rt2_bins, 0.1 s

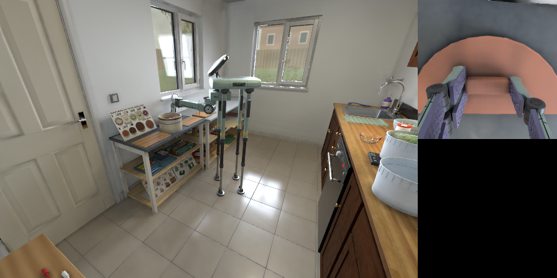R 668 -530 820, 17 -10 -98, -49 -87 0, 50. Base. Camera 383 1782 1467, -7 -91 -41, -100 8 -1

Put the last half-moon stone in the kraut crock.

0 127 130 137 128 128 128 181 128 128 128
